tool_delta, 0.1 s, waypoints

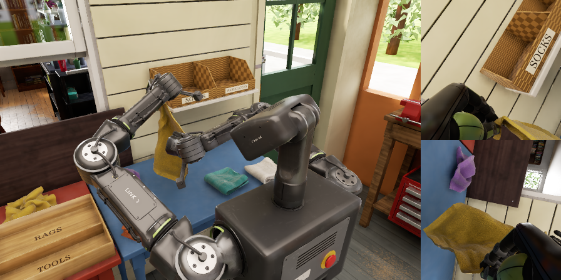R -90 495 865, 35 53 77, -90 -3 42, 0, tips 15 42 125, 21 50 125, 5 50 126, -12 47 122, -28 49 109. L -190 358 977, -39 82 43, 3 48 -88, 0, tips 16 -47 124, 20 -61 126, 6 -46 125, -13 -47 122, -28 -49 110. Base. Camera 1536, -1 46 89, 100 2 0

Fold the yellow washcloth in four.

R486488482500523514501t504533483i498481491m500489494r500500500l500501500 L505497514505506526501t503471485i500520492m499508495r500500500l500500500 B500500500
